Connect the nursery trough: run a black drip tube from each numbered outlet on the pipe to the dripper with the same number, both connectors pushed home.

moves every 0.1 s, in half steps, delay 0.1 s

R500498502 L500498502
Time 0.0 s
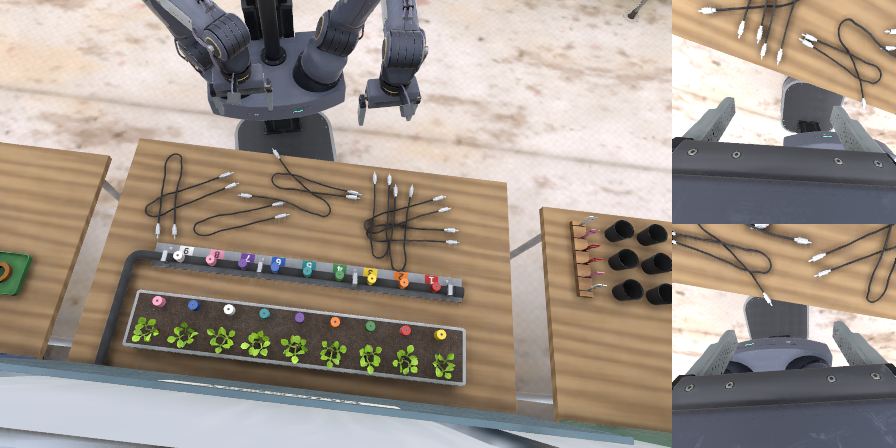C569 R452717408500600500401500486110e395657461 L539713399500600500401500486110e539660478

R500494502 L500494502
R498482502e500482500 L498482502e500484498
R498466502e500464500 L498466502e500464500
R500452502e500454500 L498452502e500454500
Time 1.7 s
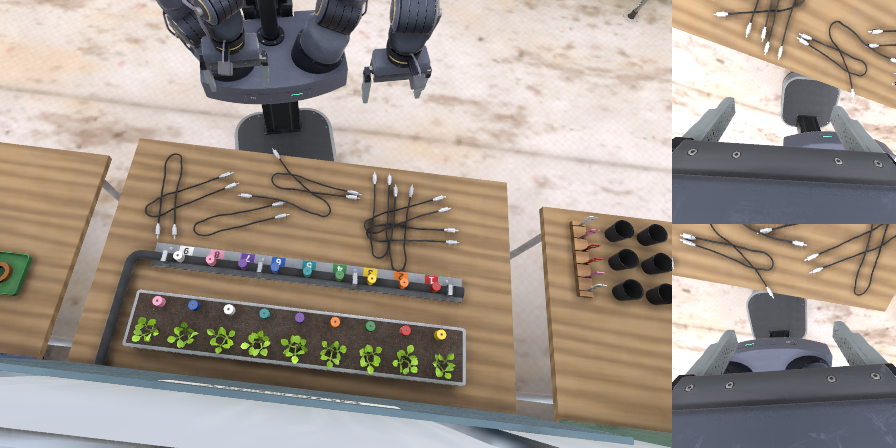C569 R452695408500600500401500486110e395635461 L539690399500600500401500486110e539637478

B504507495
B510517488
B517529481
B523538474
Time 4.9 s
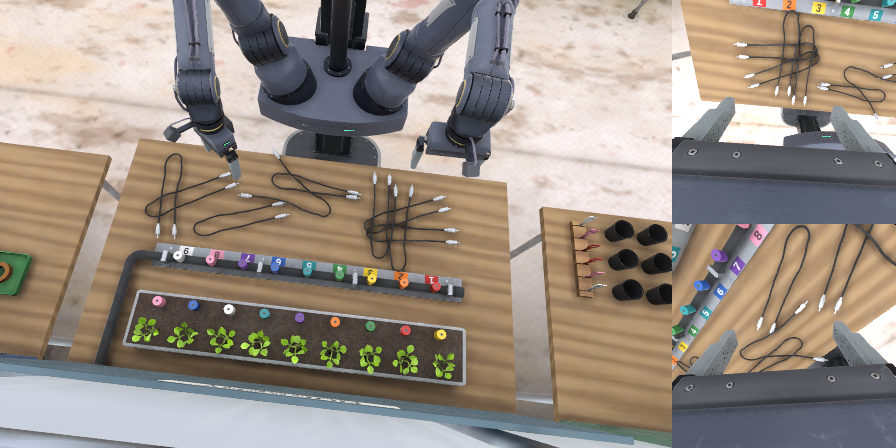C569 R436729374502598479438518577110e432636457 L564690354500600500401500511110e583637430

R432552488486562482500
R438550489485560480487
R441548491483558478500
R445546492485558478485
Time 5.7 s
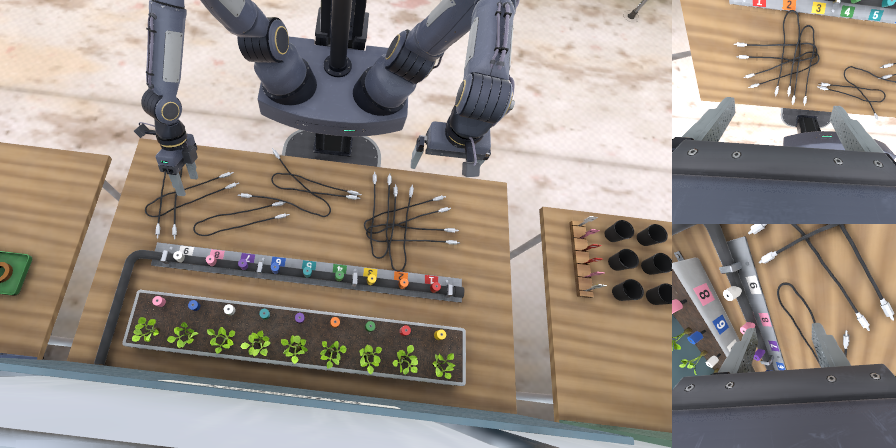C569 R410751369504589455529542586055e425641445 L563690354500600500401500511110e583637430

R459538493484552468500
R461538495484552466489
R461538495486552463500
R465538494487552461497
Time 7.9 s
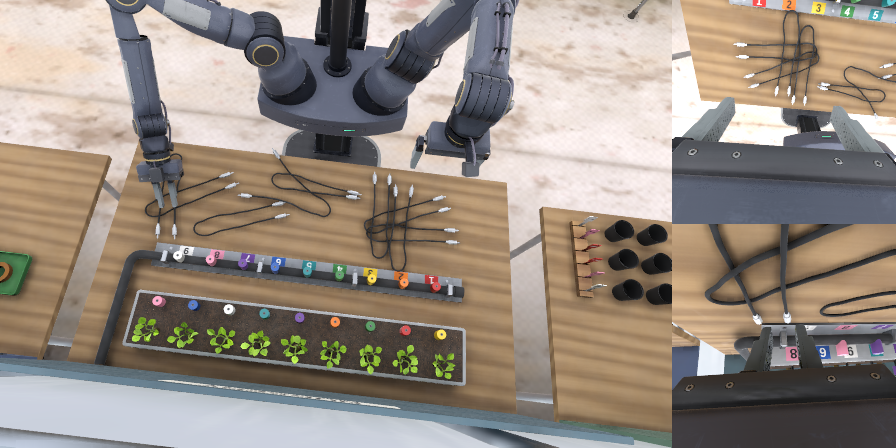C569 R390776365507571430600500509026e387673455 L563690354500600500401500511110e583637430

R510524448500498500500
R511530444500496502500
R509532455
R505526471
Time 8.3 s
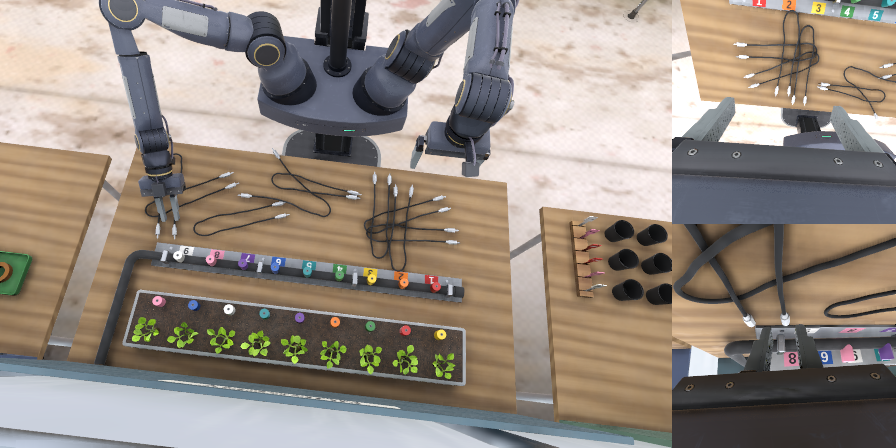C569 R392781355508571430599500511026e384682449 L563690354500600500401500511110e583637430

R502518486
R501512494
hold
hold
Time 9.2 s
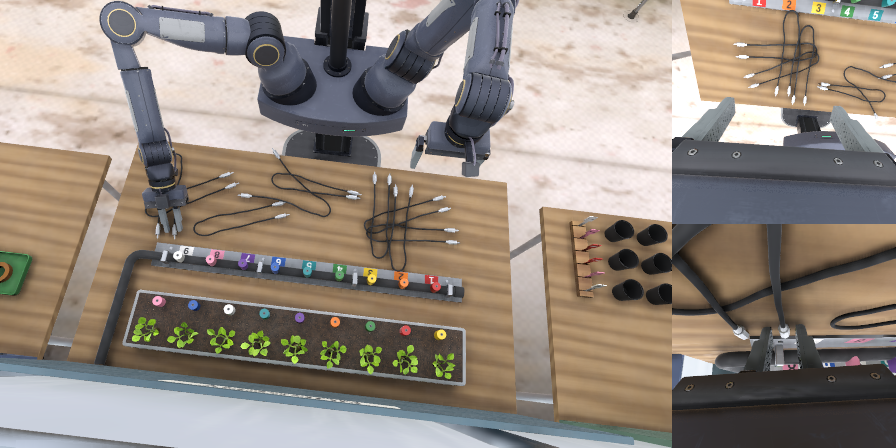C569 R392786350507571430599500511021e380692449 L563690354500600500401500511110e583637430

hold
hold
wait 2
R503472508499494506500
R502440520500486514500
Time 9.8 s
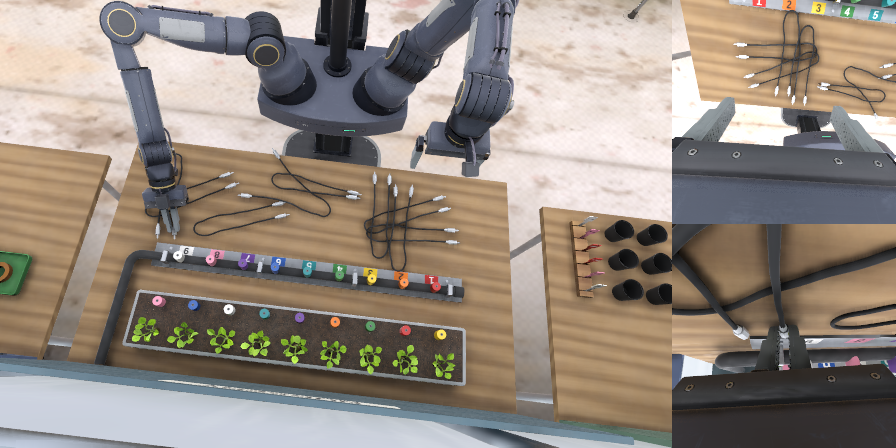C569 R392786350507571430599501511010e380692449 L563690354500600500401500511110e583637430

R501414542503472528500
R501404560505460540500
R503406574505454544500
R502414580505452544500
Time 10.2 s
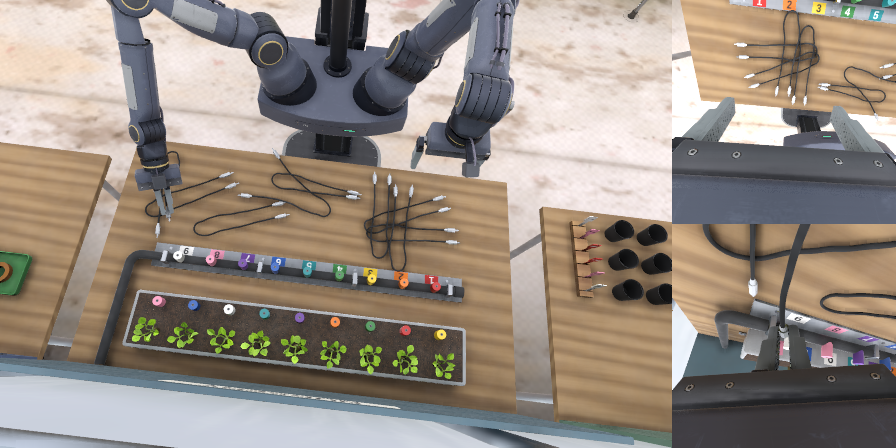C569 R392768360507574433591523534010e395665445 L564690354500600500401500511110e583637430

R502418580505450544500
R503422576505450544500 L496502502
R503422574505450544500 L475510507500502502500
R503422574505448544500 L445522513498506504500
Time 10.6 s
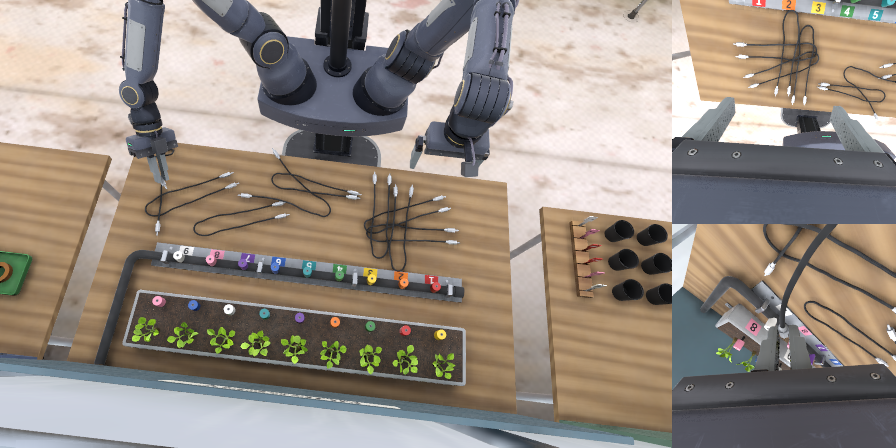C569 R392750376505578437562547563010e413646455 L562691354500600500401500511110e583637430

R505424572507448541500 L412534519499510506500
R504424568507446539500 L390542523497514510500
R503424562507446539500 L382546524497518512500
R503422560507446539500 L378548527496520515500
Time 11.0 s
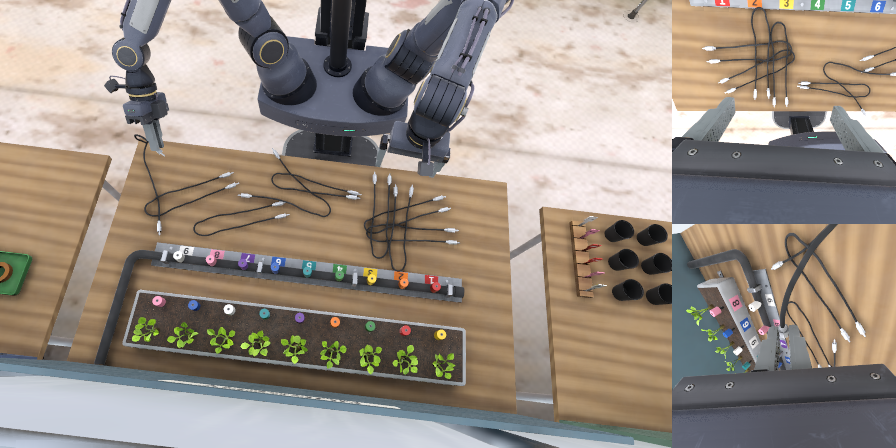C569 R393733391504581442517556581010e431636466 L542699358494600499402494519110e581637429

R505422556506446537500 L380548524494522515500
R506420552508444537500 L380548524494524517500
R507420545508444537500e562494529 L380548524492528519500
R509418539508444535500e555498526 L382546524490530521495
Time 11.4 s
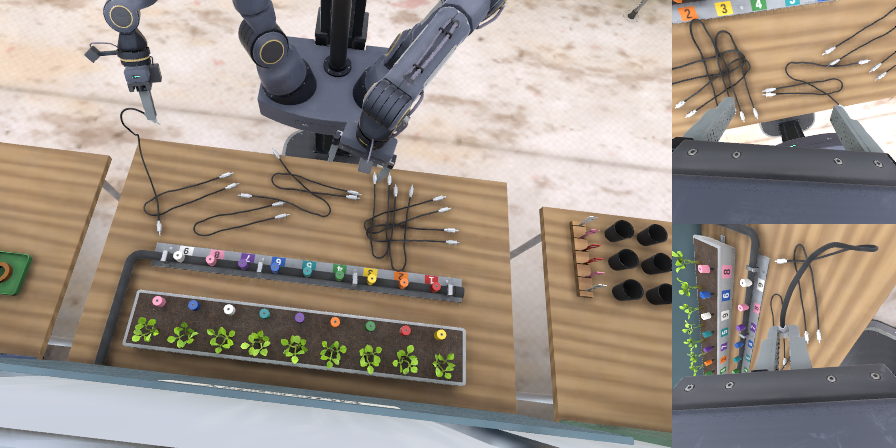C569 R394716402503585448469550581010e447633476 L516710363483598497408485536110e576638425

R512418533508444535500e545500527 L382546524489534524500
R513414529506442536500 L378548525485536526480
R517414520508444531500 L382546524481538528500
R522408514508442531500 L378548527477542531470
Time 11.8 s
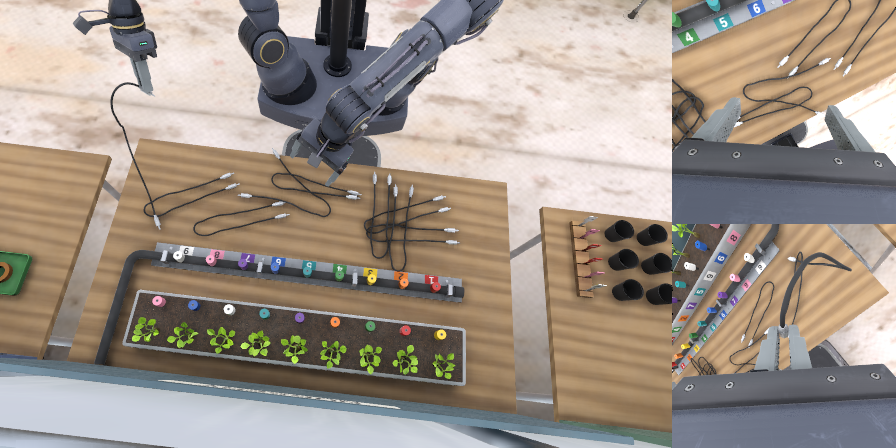C569 R397698409501588453427533560010e457633482 L490720368465594495424475560091e570639417

R526406501508442529500 L382546524472544532500
R531406490507444527500 L386544522466546534471
R541400473509444527500 L390544521462548535500
R549402458507448525500e473500491 L402538520458546535491
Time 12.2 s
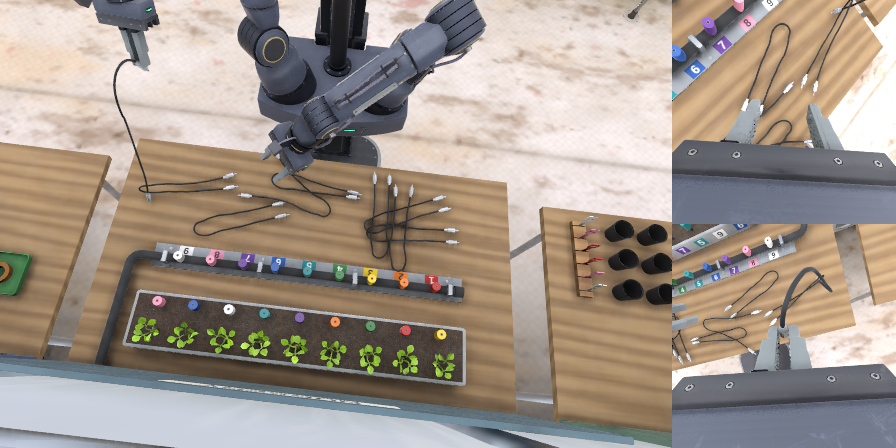C569 R402678408500591459404511525010e458634487 L464731373443581492454476586047e562645407

R552416449504464516500e470498481 L421530515459538531500
R549434452501482508500e469496479 L441522513465530526500
R538456461e476496481 L461514509474522519500
R525476475 L478508505483512512500
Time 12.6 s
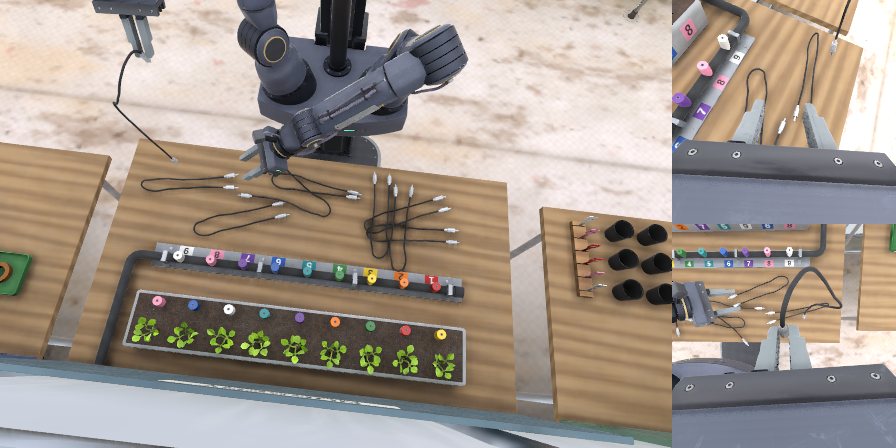C569 R412662398499593462400500503010e452634484 L448737376425565489482495598044e556653396

R515488488 L490504501491506507500
hold
hold
R502498502
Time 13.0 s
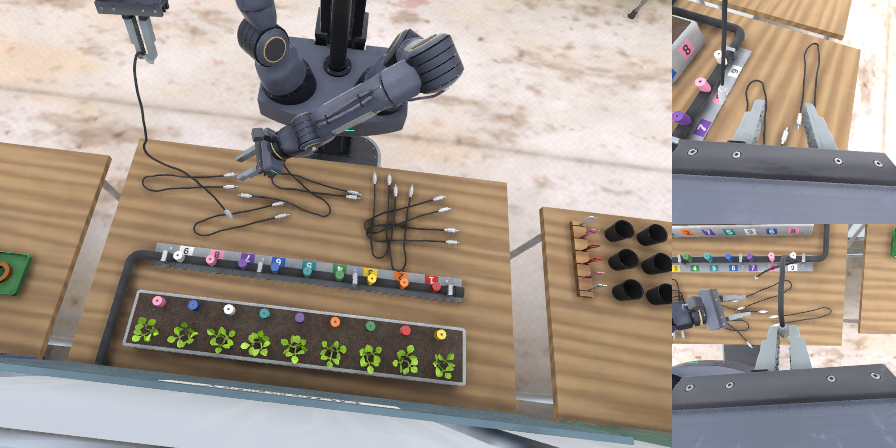C569 R415660395499592462400500503010e450634482 L446738377422561489486500599044e554656393

L502498502
hold
L502498504
L504496503
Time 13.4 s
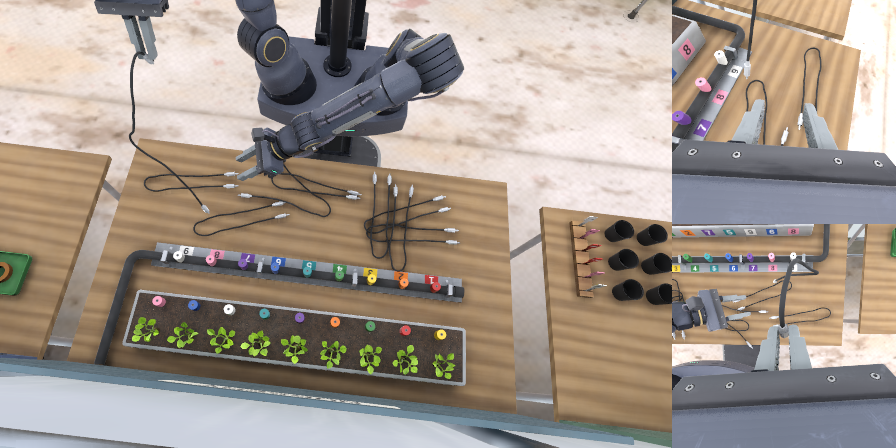C569 R415660395499592462400500503010e450634482 L446738377422561489486500599044e554656393

hold
hold
hold
hold
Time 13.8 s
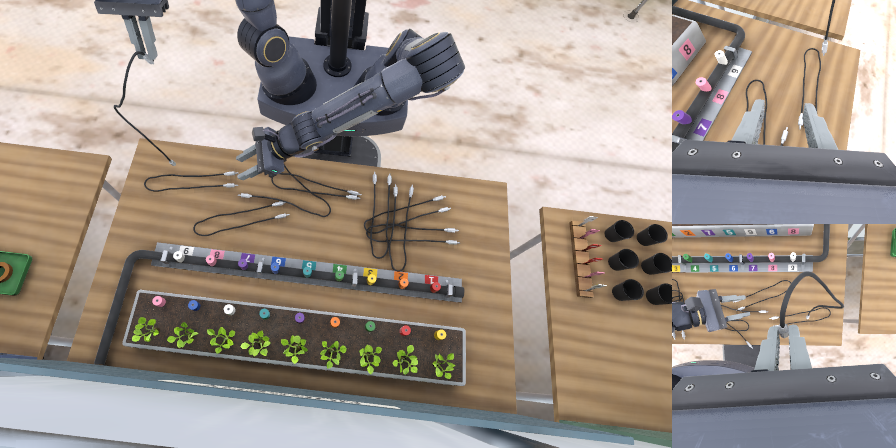C569 R415660395499592462400500503010e450634482 L446737377422561489486500599044e555655394

hold
hold
hold
hold
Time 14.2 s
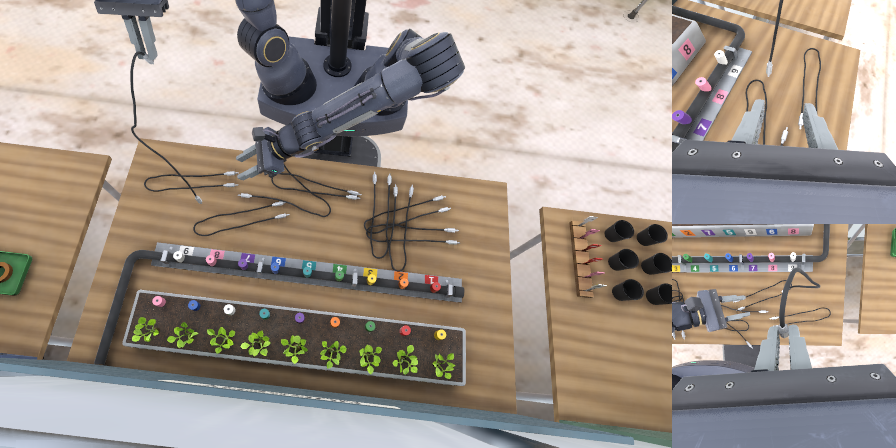C569 R415660395499592462400500503010e450634482 L446737377422561489486500599044e555655394

hold
hold
hold
hold
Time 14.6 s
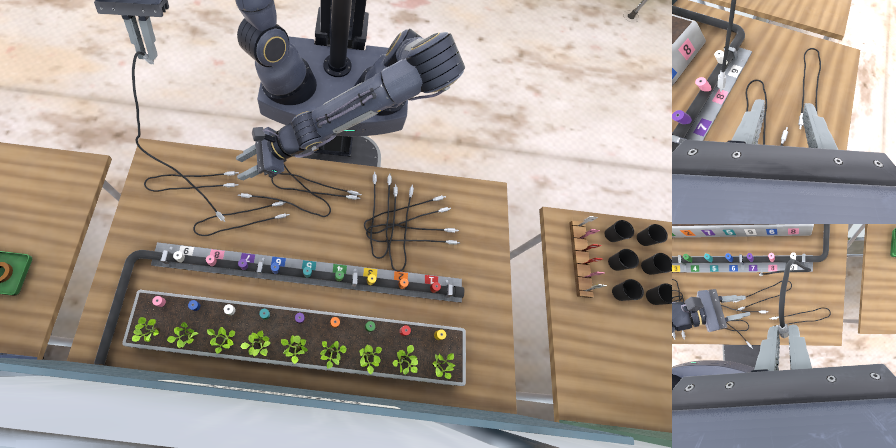C569 R415660395499592462400500503010e450634482 L446737377422561489486500599044e555655394

hold
hold
hold
hold
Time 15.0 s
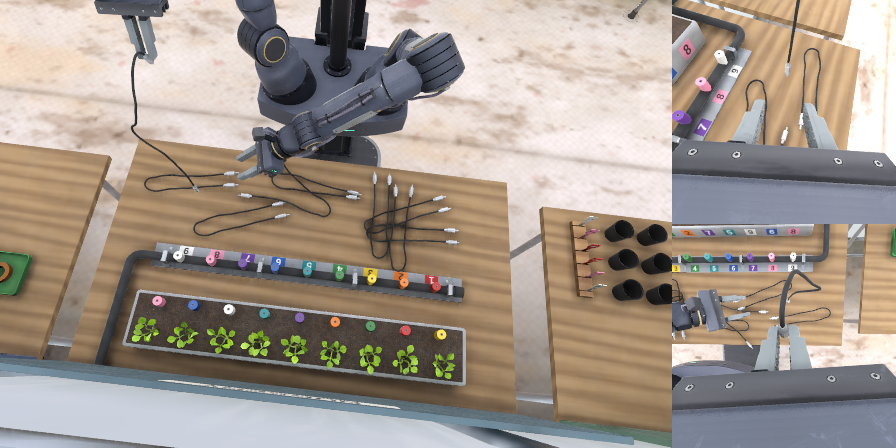C569 R415660395499592462400500503010e450634482 L446737377422561489486500599044e555655394

hold
hold
hold
hold
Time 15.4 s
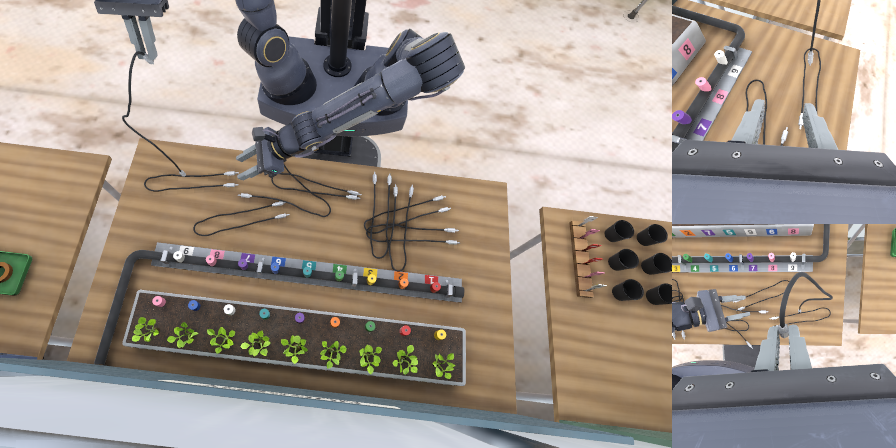C569 R415660395499592462400500503010e450634482 L446737377422561489486500599044e555655394

hold
hold
hold
hold
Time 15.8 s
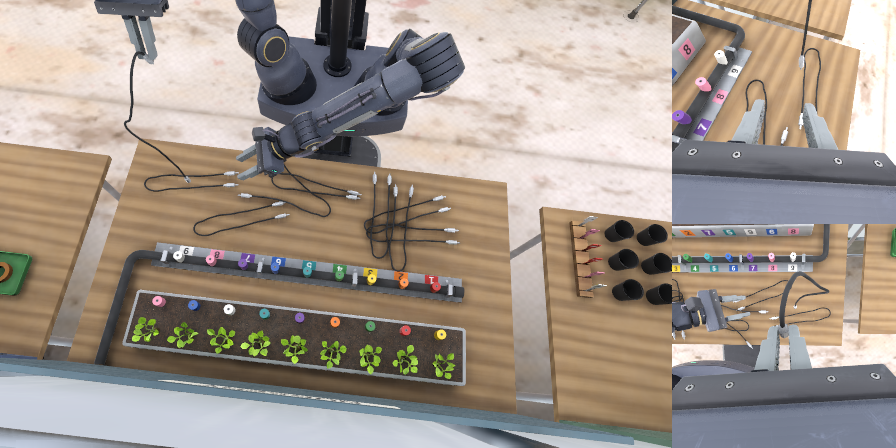C569 R415660395499592462400500503010e450634482 L446737377422561489486500599044e555655394

hold
hold
hold
hold
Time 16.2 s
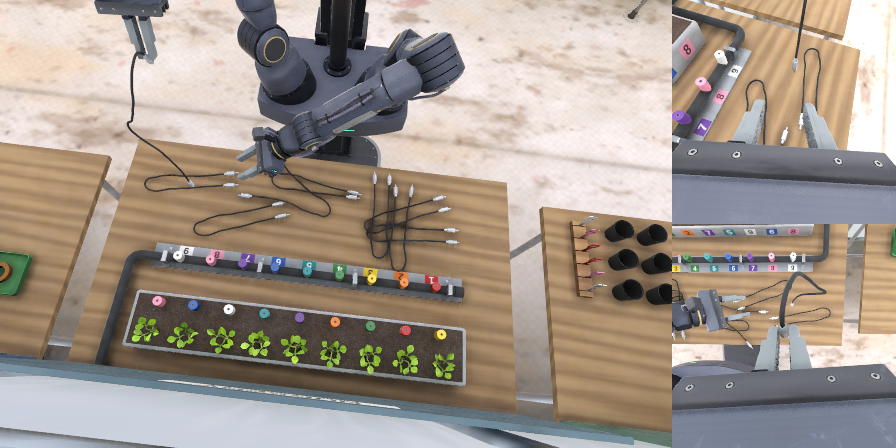C569 R415660395499592462400500503010e450634482 L446737377422561489486500599044e555655394

hold
hold
hold
hold
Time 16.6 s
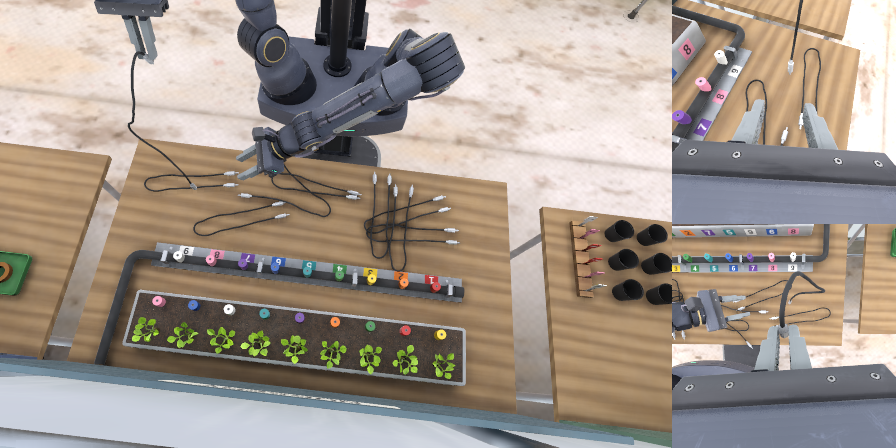C569 R415660395499592462400500503010e450634482 L446737377422561489486500599044e555655394

hold
hold
hold
hold
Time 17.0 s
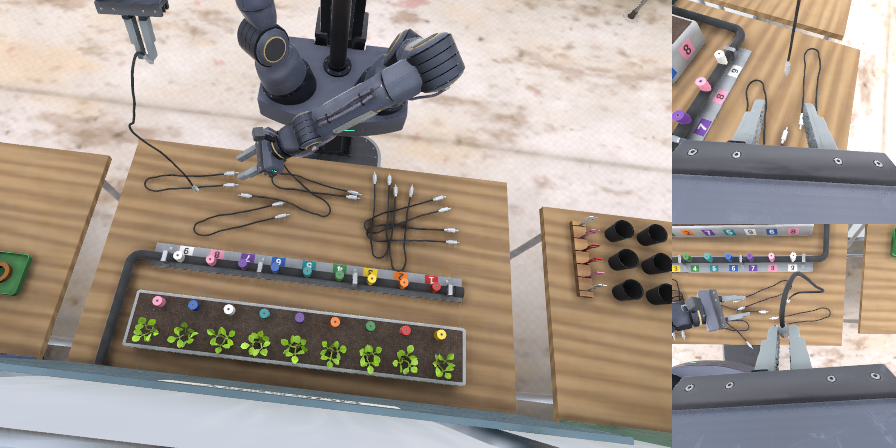C569 R415660395499592462400500503010e450634482 L446737377422561489486500599044e555655394

hold
hold
hold
hold
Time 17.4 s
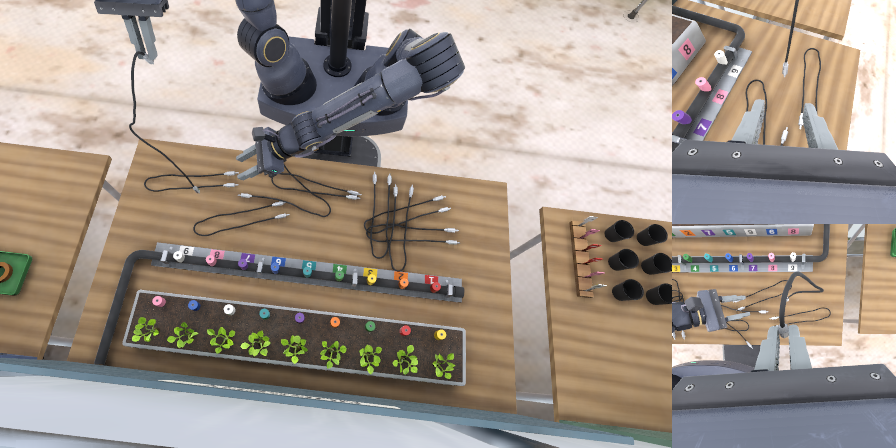C569 R415660395499592462400500503010e450634482 L446737377422561489486500599044e555655394

hold
hold
hold
hold
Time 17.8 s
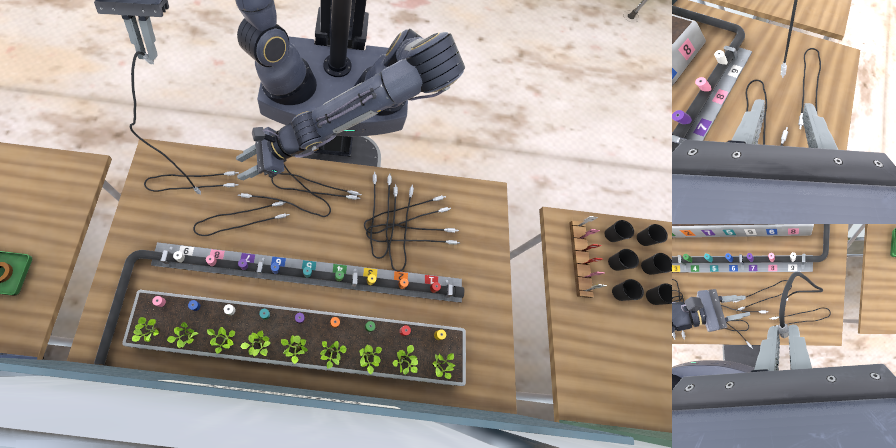C569 R415660395499592462400500503010e450634482 L446737377422561489486500599044e555655394

hold
hold
hold
hold
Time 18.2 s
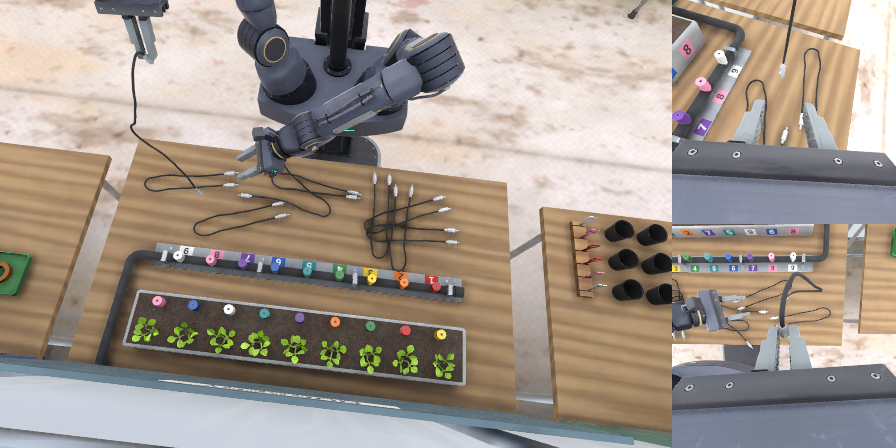C569 R415660395499592462400500503010e450634482 L446737377422561489486500599044e555655394

hold
hold
hold
hold
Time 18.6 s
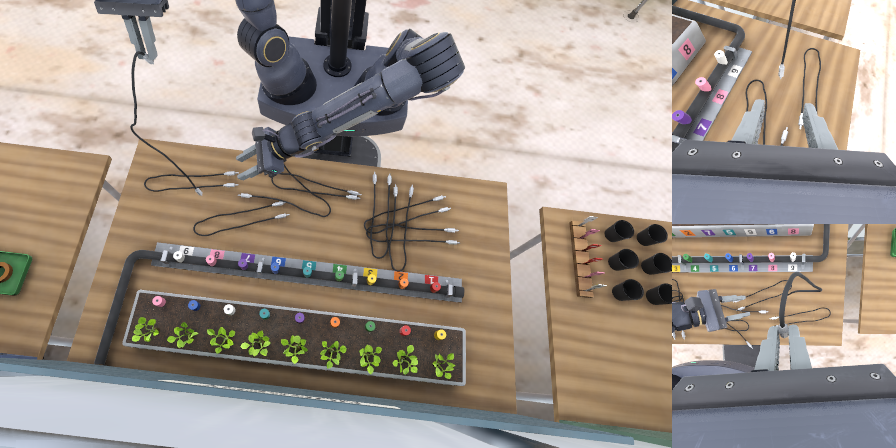C569 R415660395499592462400500503010e450634482 L446737377422561489486500599044e555655394

hold
hold
hold
hold
L486520498500500498500
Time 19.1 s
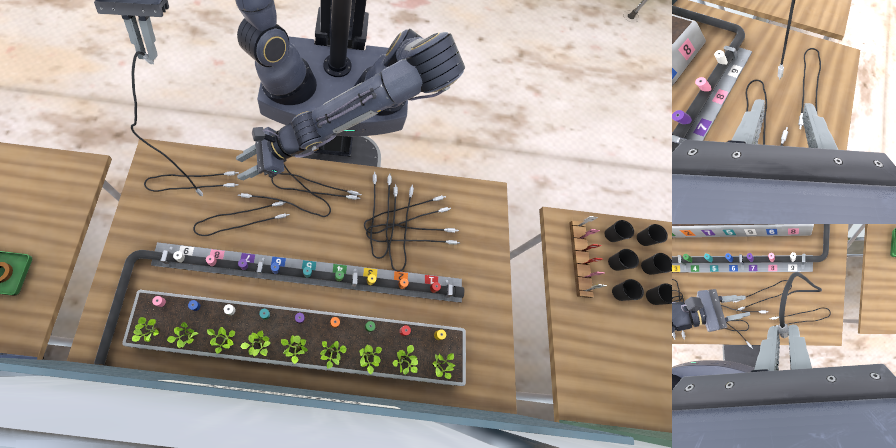C569 R415660395499592462400500503010e450634482 L446737377422561489486500599044e555655394

L469542494
L446562488499502494500
L432572484499502492500
L420570485501504492500
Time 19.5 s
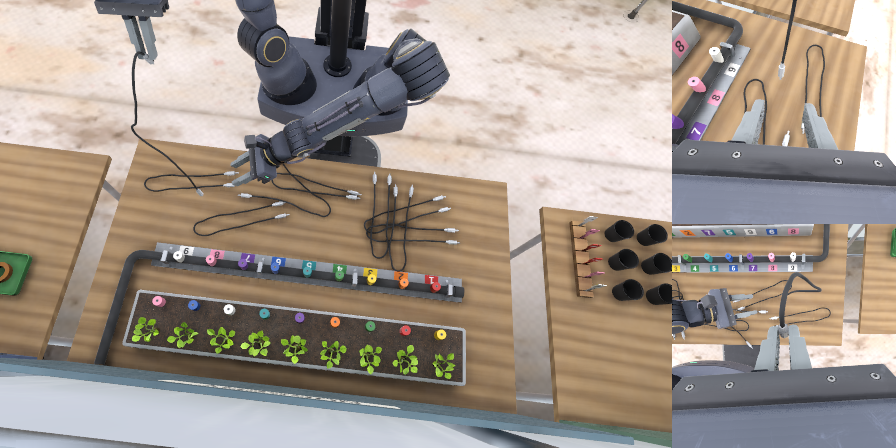C569 R415660395499592462400500503010e450634482 L440746375423563489486500599044e546660391

L414562486501504492500
L422542487499502494500
L433528492500500496478
L453512496
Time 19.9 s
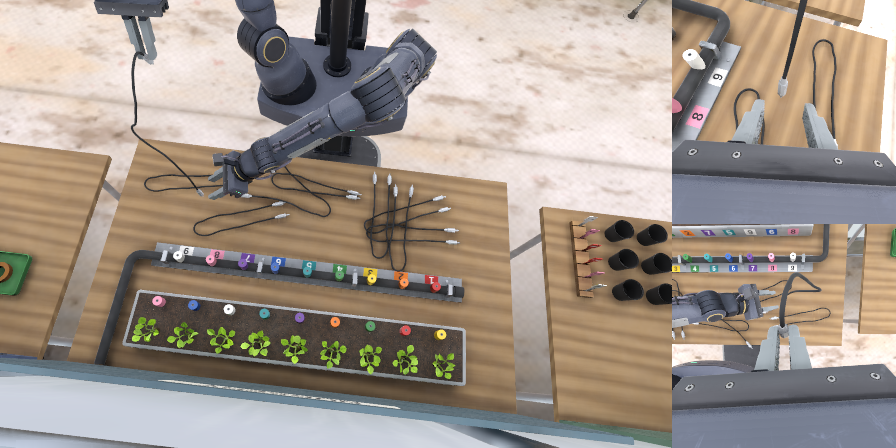C569 R415660395499592462400500503010e450634482 L421759371427568492489500599044e527674387

L470504498
L486498500
L496498502
hold
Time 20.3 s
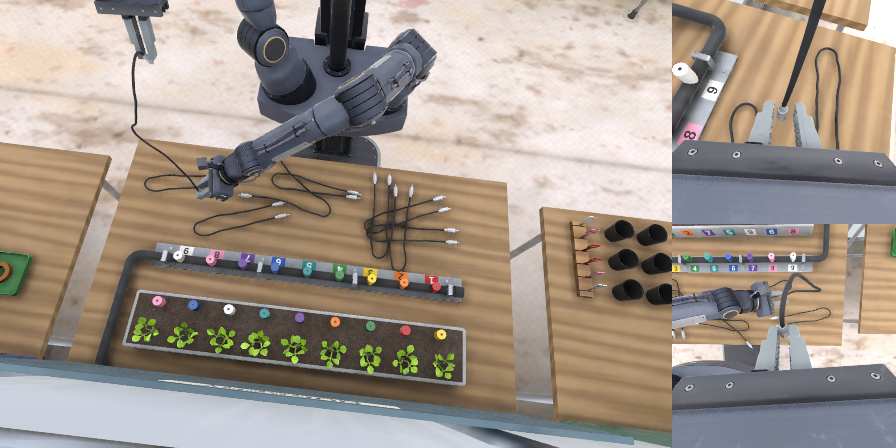C569 R415660395499592462400500503010e450634482 L414762371428568492489500599022e521678388

L502498500500500500478
hold
L502498502
hold
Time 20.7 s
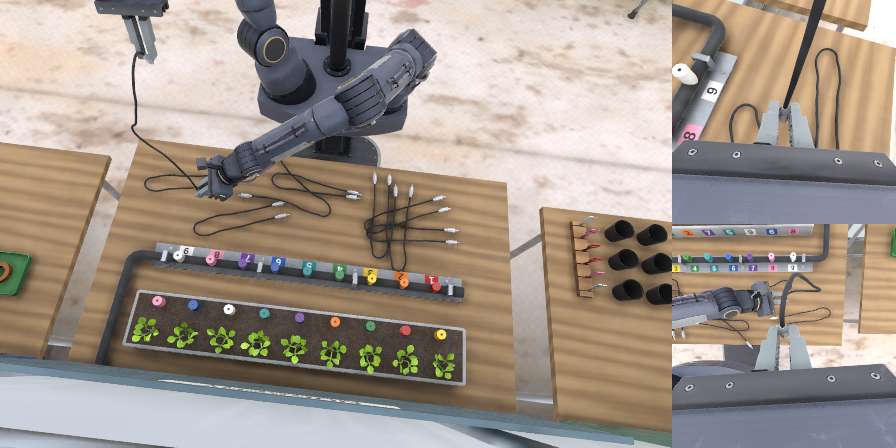C569 R415660395499592462400500503010e450634482 L413761370428568492489500599010e520678388

hold
hold
R512516478496500500500 L495494472504496502500
R518536451492500501500 L483490440508490501500
R527556424486500500500 L473486407510480503500
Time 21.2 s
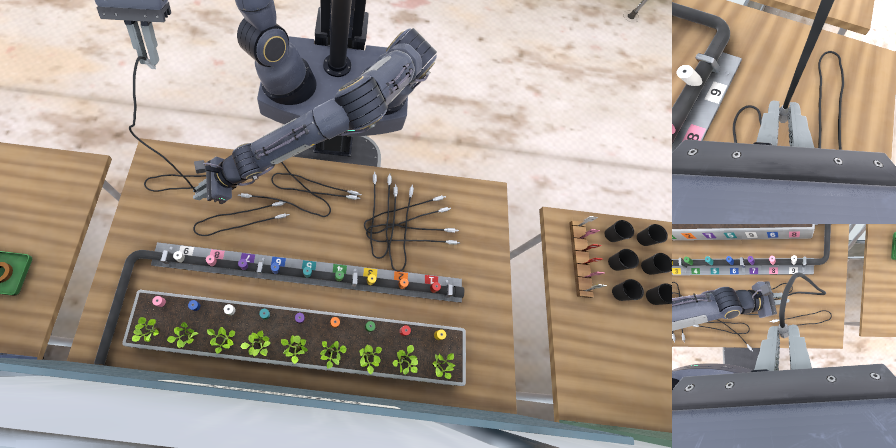C569 R416662392499592460400500503010e450634482 L412761366428568492487498599010e521680387

R533568405478500501500 L466482387510468503500
R536576399474500501500 L465482379500454504500
R535572401474500501500 L468488387490442503500
R532564414478500501500 L473496407485442506500
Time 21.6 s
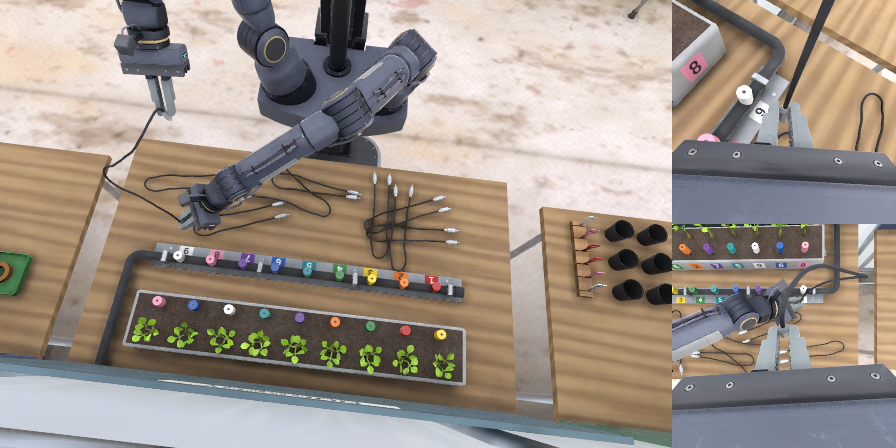C569 R422678371499585447400500503010e445634479 L405758342431568475461493592010e514689387

R528554428482500500500 L477506428483452506500
R524540445 L484518454487468506500
R516526462 L491522477490484503500
R510510481 L499516490494492503500
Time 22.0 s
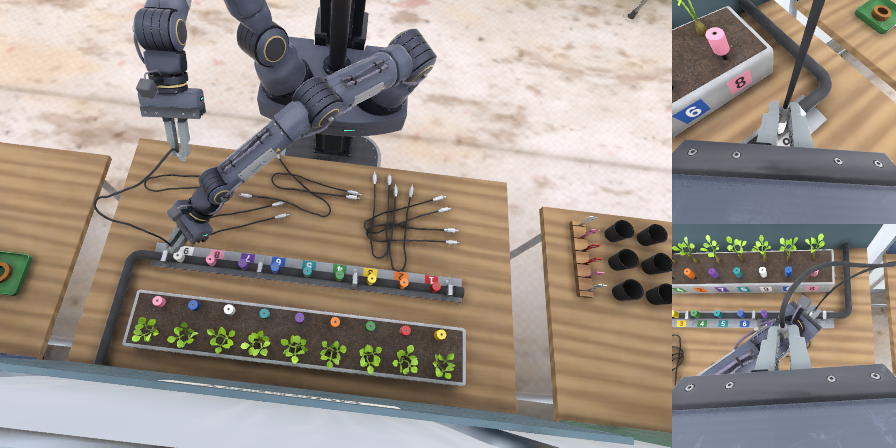C569 R427689357499579439400500503010e436635471 L401761328440562450436499576010e497697400

hold
hold
R502498504
hold
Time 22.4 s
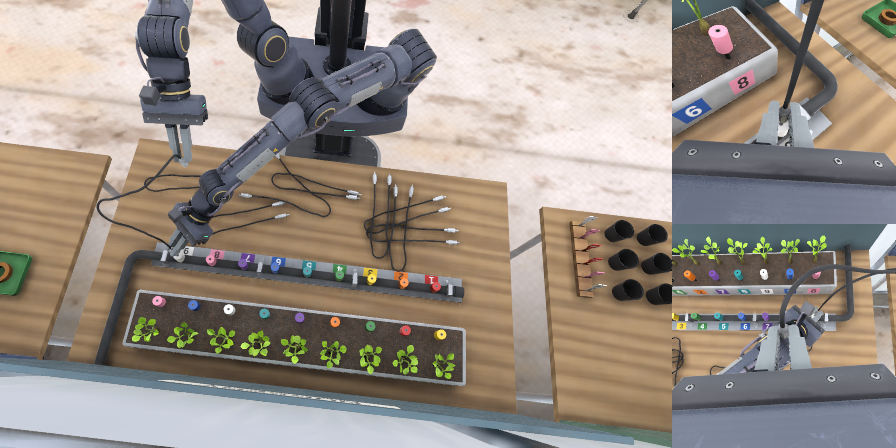C569 R428689355498579439400500503010e434635469 L401763327441561448434500575011e495699401

hold
hold
L504498502
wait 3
L500508500
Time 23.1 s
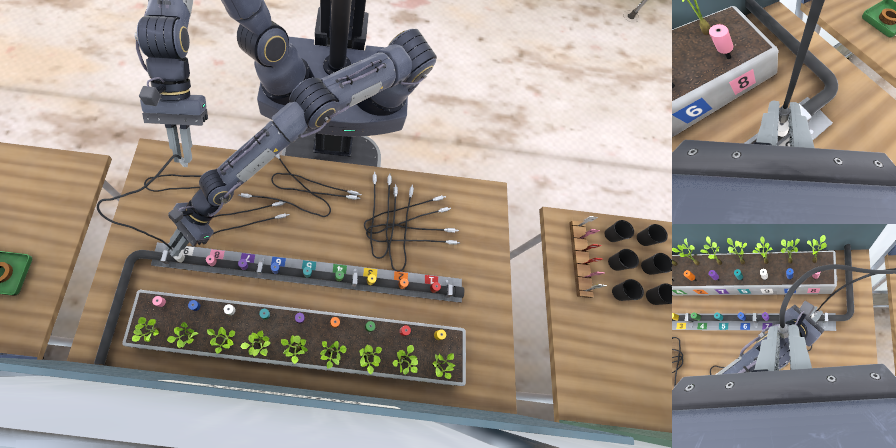C569 R428689355498579439400500503010e434635469 L401763327441561448434500575011e495699401

L500518500
L502520500
L502516502
L504516502500500498500
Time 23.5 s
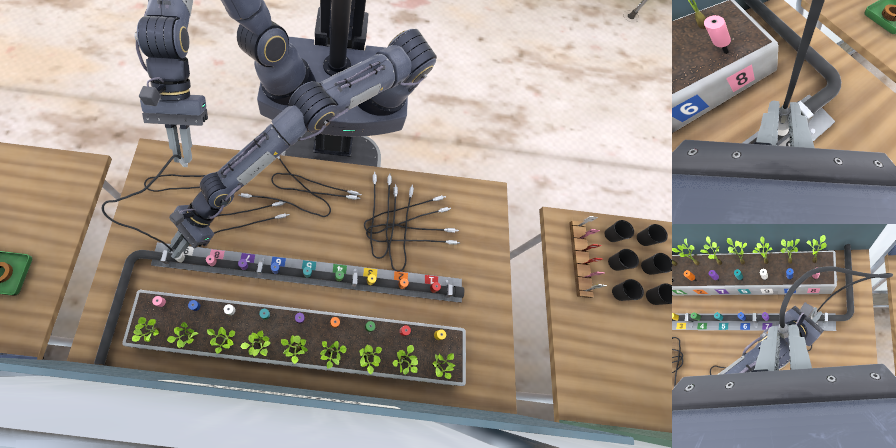C569 R428689355498579439400500503010e434635469 L400767327441561448434500575011e495702401

L507520505502500498500
L507520505
hold
L507514505503500496500
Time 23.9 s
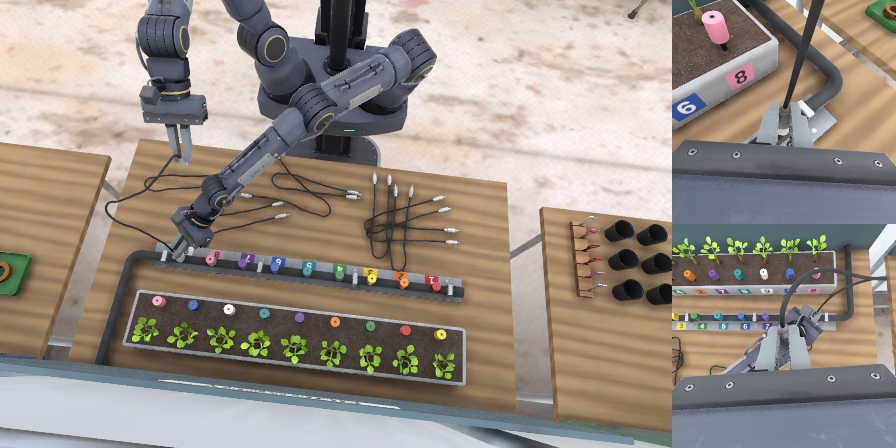C569 R428689355498579439400500503010e434635469 L400768327440560447434500575011e494704401

hold
R502498502
L507516505
L509528507503500496500
L511542509505500493500
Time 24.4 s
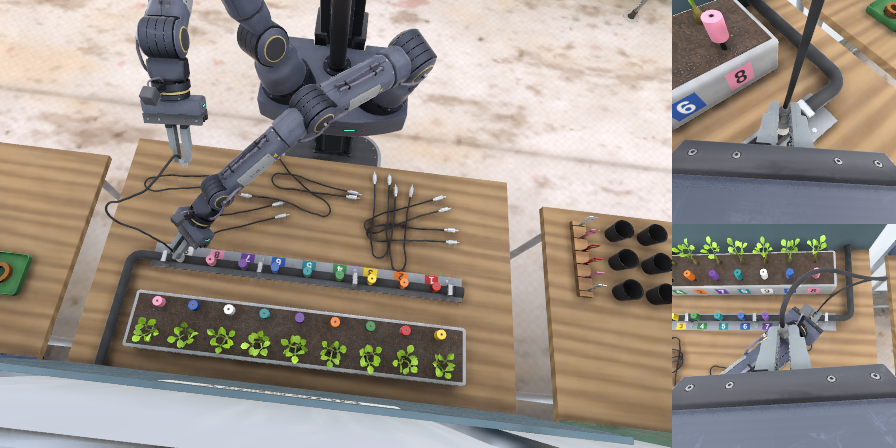C569 R428689355498579439400500503010e434635469 L400768327440561448434500575011e494704401

L513558510507500491500
L516572512509500489500
L518568514
L516562512
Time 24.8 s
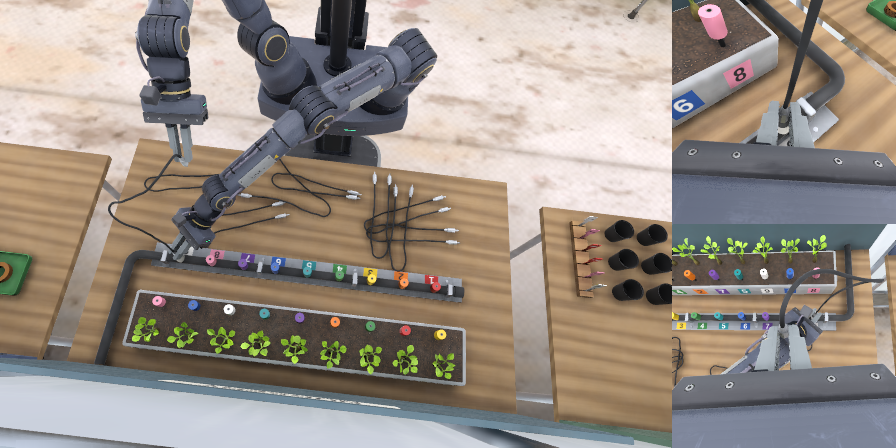C569 R428689356498579439400500503010e433635469 L400770327440560447434500575011e494707401

L511538509507500491500
L507516505505500493500
L507510505503500496500
hold
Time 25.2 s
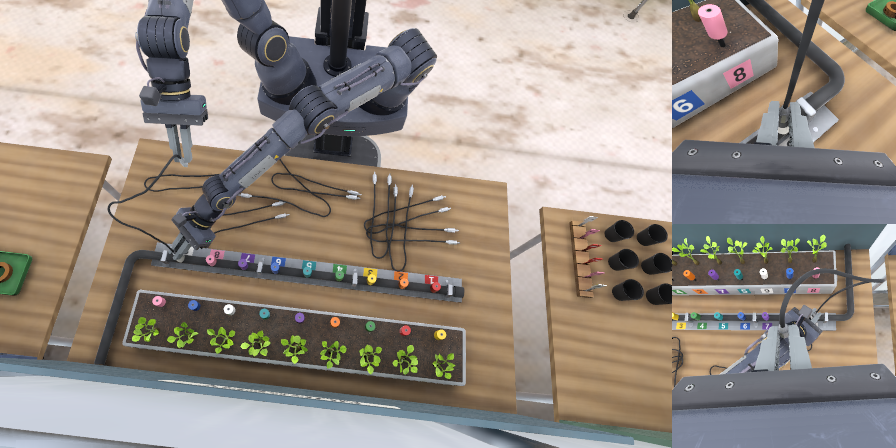C569 R428690355499579439400500503010e433635469 L400770327440560448434500575011e495706400

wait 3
L504502503502500498500
L502496502500500500513
L502494502
hold
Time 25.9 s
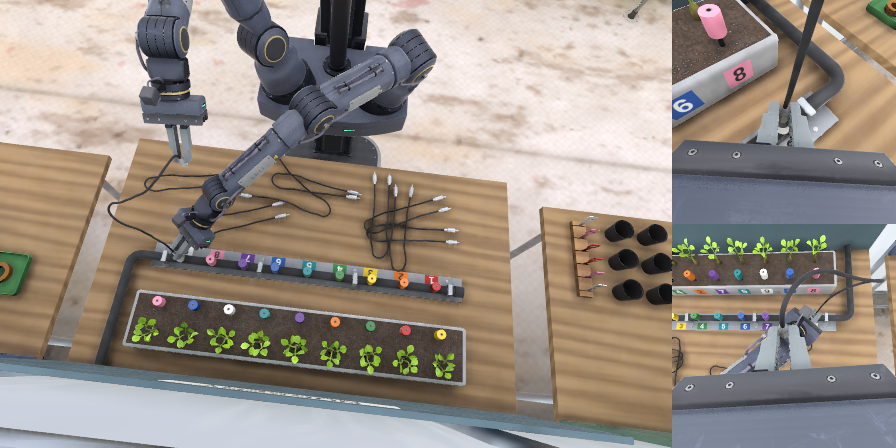C569 R428690355499579439400500503010e434635469 L400770327440560448434500575011e495705401

hold
hold
hold
L506496503
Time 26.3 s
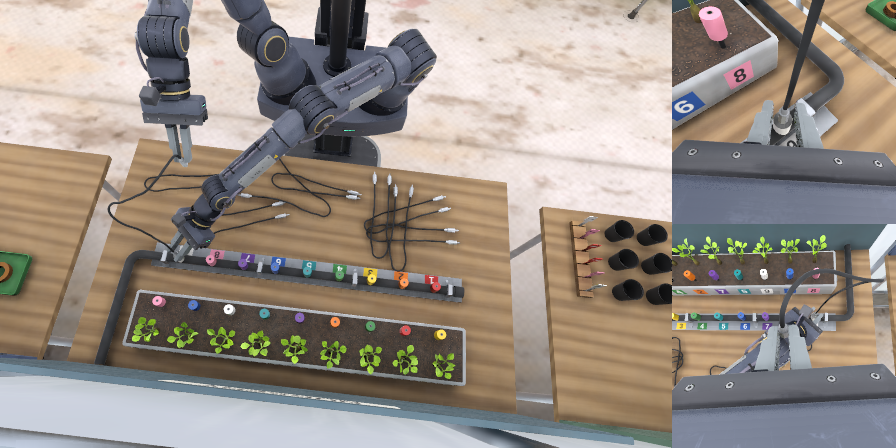C569 R428689355498579439400500503010e434635469 L400769327440561448434500575024e495705401

L526484515
L550472528
L579466539502500500500
L600470543506500499500
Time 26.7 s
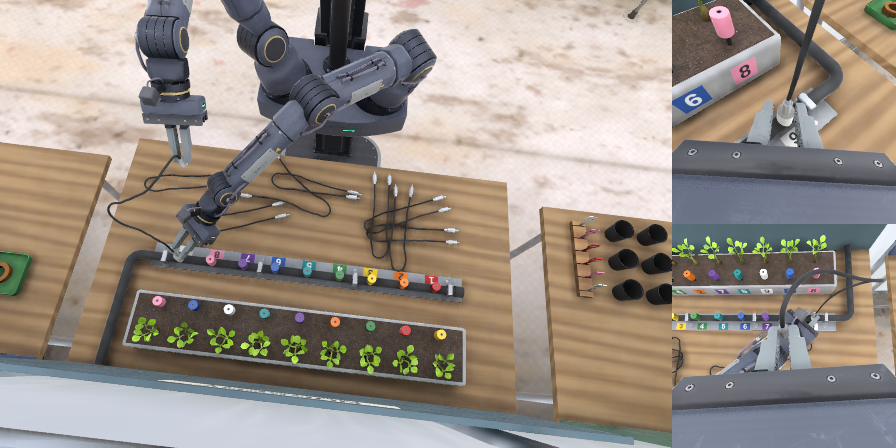C569 R428690355499579439400500503010e434635469 L405766329440560448434500575024e496694402

R507500487498502500500 L616474543516500498500
R510502467 L626482541530498494500
R515512444 L632486539537498494500
R520522427498502502500 L630488541541496493500
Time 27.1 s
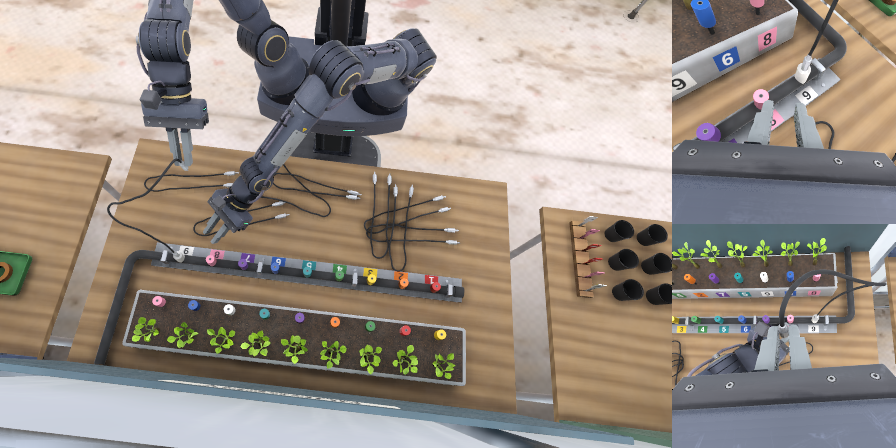C569 R428690352498579438400500504010e431636466 L429761338441567454433492574024e510671401

R523532421496502502500 L632490541543496491500
R523536425494502501500 L630492539545496491500
R522540427494502501500e468536417 L631496537547494488500e636498462
R522544429496502500500 L631498535546492484500e620502476
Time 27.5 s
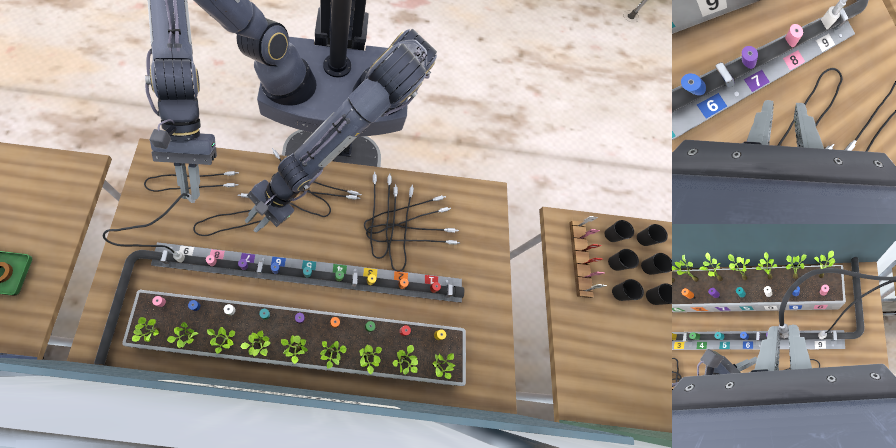C569 R432697335497578437400500505010e420642449 L457759346447581476430474567024e541662391

R520550433496504500500 L631500533546492482500e599502488
R518552435 L633502533546490482500
R518554435496502500500 L633506533548490480500
R517556438496502500500 L631506531548490476503
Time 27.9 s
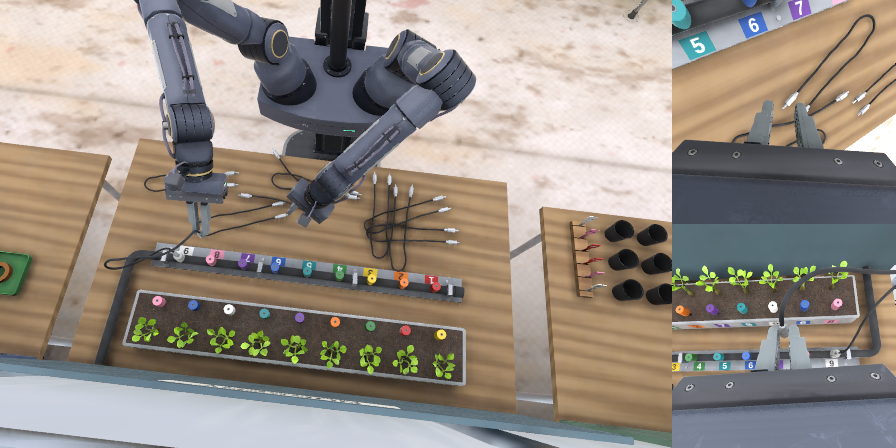C569 R437708320495577436400500507010e417650431 L485760354458591502422463551024e563661388

R517560440496502500500 L633508531547490472500
R515564442496502500500 L635510532547488470500
R515566444496502500500 L635514532547488468500
R514566448496502500500 L633516531544488467500
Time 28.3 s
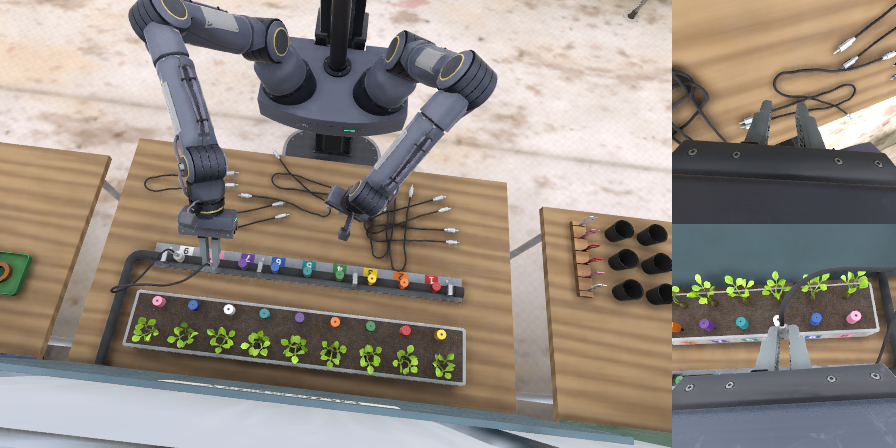C569 R440721306494575434400500509010e419658417 L513762360474592530412465531027e573662389

R510572452496502500500e513550442 L632520529544490461500
R509574457e512554446 L630524529543490459500
R506568467e513546456 L614528527537492459500
R503562475498502500500e512540464 L599532522534494462500
